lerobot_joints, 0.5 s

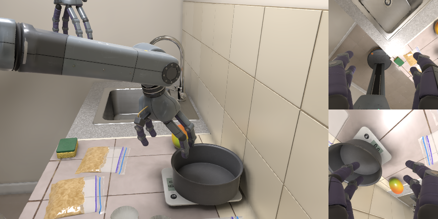R joints 56 117 -72 100 -73 59 66, 446 -644 142, 28 -2 -96, -10 99 -5, 119, tips 22 -70 176, 22 68 176, -22 67 176, -22 -66 176. L joints 121 17 -97 79 -61 98 -28, 529 -78 398, 0 0 -100, 0 -100 0, 151, tips 22 88 176, 22 -88 176, -22 -88 176, -22 88 176. Torso joints 714. Camera -82 -1066 536, 71 58 -39, 63 -77 0
{"right_j1.pos": 55.5, "right_j2.pos": 116.9, "right_j3.pos": -71.7, "right_j4.pos": 100.3, "right_j5.pos": -73.4, "right_j6.pos": 59.1, "right_j7.pos": 66.2, "right_grip.pos": 78, "right_thumb_x.pos": 21.7, "right_thumb_y.pos": -70.2, "right_thumb_z.pos": 175.9, "right_index_x.pos": 22.1, "right_index_y.pos": 67.7, "right_index_z.pos": 176.2, "right_middle_x.pos": -22.1, "right_middle_y.pos": 66.7, "right_middle_z.pos": 176.1, "right_ring_x.pos": -22.1, "right_ring_y.pos": -66.3, "right_ring_z.pos": 176.1, "left_j1.pos": 121.1, "left_j2.pos": 17.5, "left_j3.pos": -97.1, "left_j4.pos": 79.4, "left_j5.pos": -61.4, "left_j6.pos": 97.9, "left_j7.pos": -27.9, "left_grip.pos": 100, "left_thumb_x.pos": 22.1, "left_thumb_y.pos": 87.6, "left_thumb_z.pos": 175.9, "left_index_x.pos": 22.1, "left_index_y.pos": -87.6, "left_index_z.pos": 175.9, "left_middle_x.pos": -22.1, "left_middle_y.pos": -87.6, "left_middle_z.pos": 175.9, "left_ring_x.pos": -22.1, "left_ring_y.pos": 87.7, "left_ring_z.pos": 175.9, "t1.pos": 714.3}

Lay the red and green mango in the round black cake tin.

{"right_j1.pos": 52.6, "right_j2.pos": 92.7, "right_j3.pos": -55.6, "right_j4.pos": 86.4, "right_j5.pos": -87.4, "right_j6.pos": 78.6, "right_j7.pos": 66.2, "right_grip.pos": 63, "right_thumb_x.pos": 21.7, "right_thumb_y.pos": -61.5, "right_thumb_z.pos": 176.4, "right_index_x.pos": 22.1, "right_index_y.pos": 54.7, "right_index_z.pos": 176.2, "right_middle_x.pos": -22.1, "right_middle_y.pos": 53.9, "right_middle_z.pos": 176.1, "right_ring_x.pos": -22.1, "right_ring_y.pos": -53.7, "right_ring_z.pos": 176.0, "left_j1.pos": 121.0, "left_j2.pos": 17.5, "left_j3.pos": -97.1, "left_j4.pos": 79.3, "left_j5.pos": -61.4, "left_j6.pos": 98.0, "left_j7.pos": -28.0, "left_grip.pos": 100, "left_thumb_x.pos": 22.1, "left_thumb_y.pos": 87.6, "left_thumb_z.pos": 175.9, "left_index_x.pos": 22.1, "left_index_y.pos": -87.6, "left_index_z.pos": 175.9, "left_middle_x.pos": -22.1, "left_middle_y.pos": -87.6, "left_middle_z.pos": 175.9, "left_ring_x.pos": -22.1, "left_ring_y.pos": 87.7, "left_ring_z.pos": 175.9, "t1.pos": 714.6}
